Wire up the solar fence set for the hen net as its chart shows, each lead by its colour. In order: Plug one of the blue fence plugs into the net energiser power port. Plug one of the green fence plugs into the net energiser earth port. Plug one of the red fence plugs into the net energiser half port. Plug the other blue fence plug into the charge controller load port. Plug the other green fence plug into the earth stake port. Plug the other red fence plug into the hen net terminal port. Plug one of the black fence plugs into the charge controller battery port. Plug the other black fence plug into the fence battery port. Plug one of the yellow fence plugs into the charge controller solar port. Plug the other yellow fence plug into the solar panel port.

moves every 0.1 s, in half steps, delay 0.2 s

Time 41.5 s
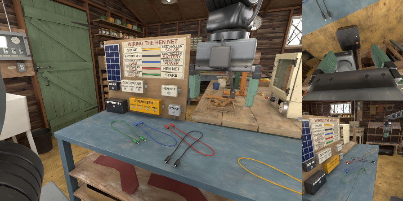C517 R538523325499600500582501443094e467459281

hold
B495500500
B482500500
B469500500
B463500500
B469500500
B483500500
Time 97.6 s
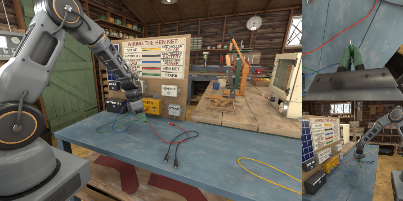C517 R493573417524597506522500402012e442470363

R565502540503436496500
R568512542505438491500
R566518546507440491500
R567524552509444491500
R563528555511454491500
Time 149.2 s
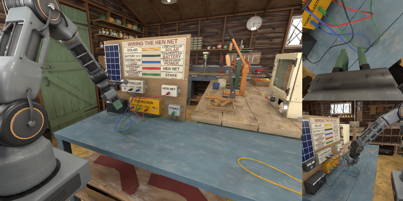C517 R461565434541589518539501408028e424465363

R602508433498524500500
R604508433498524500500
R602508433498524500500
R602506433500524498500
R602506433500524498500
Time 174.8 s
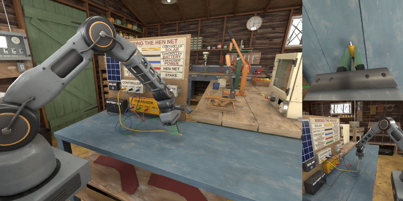C517 R525582402530595487460500409013e459481366

R400456539500472500500
R400458537500472502500
R402458538500472502500
R402458538500472502500
R400458539500470500500
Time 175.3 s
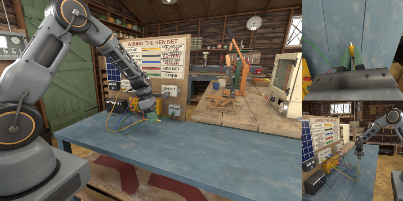C517 R500570412532595495483500401013e442470363

R400458539500472500500
R400458539498472502500
R402458540498472502500
R400458541500470502500
R403460546500470500500
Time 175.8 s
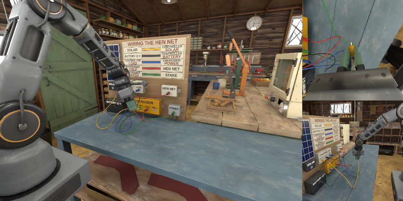C517 R474559421533595502509500400013e428464357

R404464554500468500500
R409470564500466502500
R414476571500462502500
R421482578500462500500
R428488588500460500500
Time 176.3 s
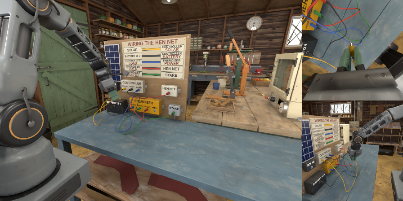C517 R450550436530595512537500407013e421463356

R435494593500460502500
R439498596500460502500
R442500598502458500500
R440500598502458500500
R444500598502460500500
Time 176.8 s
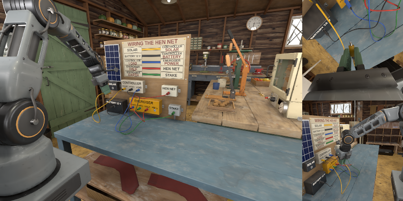C517 R433548459524595521568499426013e418469370

R452504601500460500500
R466510597500464502500
R483516587500472502500
R497516569502480500500
R502514550502486500500
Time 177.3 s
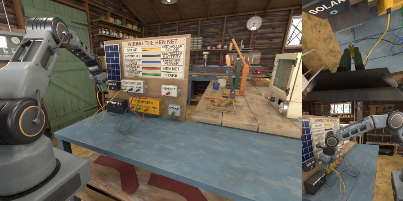C517 R422550484515595528588500452013e416482388

R504508532
hold
hold
R500500500
hold
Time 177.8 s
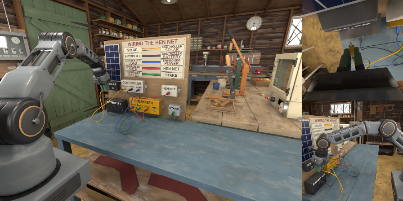C517 R422552491513595529590500457013e416488393

hold
hold
hold
R511496509500496500500
R522494517500494500500
R525496521
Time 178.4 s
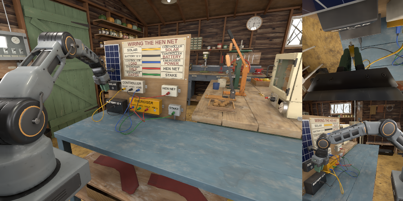C517 R423552492513595530591500458013e416489394

R519498522500498500500
R512498519
R508500515
R505500511
R505500509
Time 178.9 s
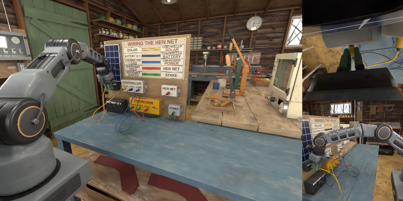C517 R427551497513595530592500460013e419494398

R505500509
hold
hold
R505500511
R508498515
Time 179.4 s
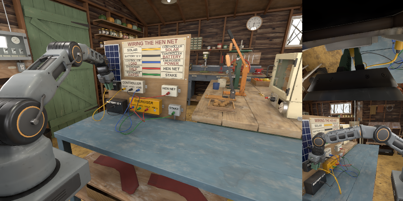C517 R428551497512595529592500460013e419496399

R508498517
R508500519
R508500519
R508500517
hold
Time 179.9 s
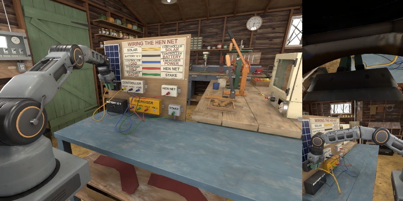C517 R428551498512595528592500460013e419499400

hold
R505500509
R502500504
R500500502
R500500500
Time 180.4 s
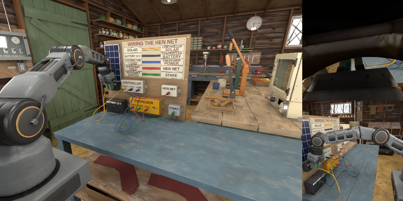C517 R428551498512595529592500460013e419498400

hold
R502500500
hold
hold
R502500500500500500515
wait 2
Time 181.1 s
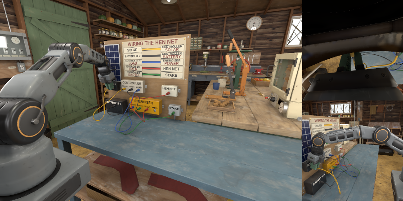C517 R428551498512595530592500460013e419497399

hold
hold
hold
R497490494
R494476487
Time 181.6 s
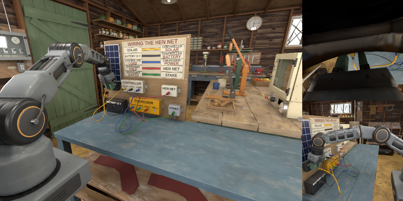C517 R428551498512595530592500460028e419497399

R489458475
R483446464
R478438454
R475438447
R472446441
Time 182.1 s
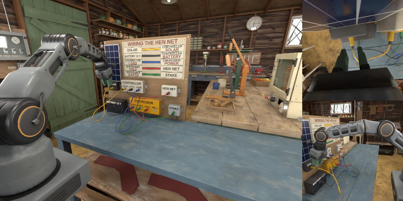C517 R425540491512595530592501460028e417486392

R470452437
R470458433
R467464432
R467470432
R470476435
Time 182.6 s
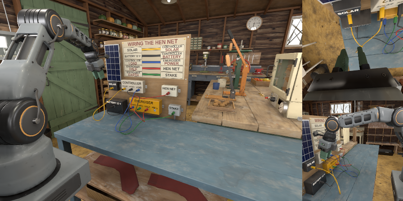C517 R417528475513595530592500460028e414472375

R475482447
R483486460
R489492477
R495498491
R500500498
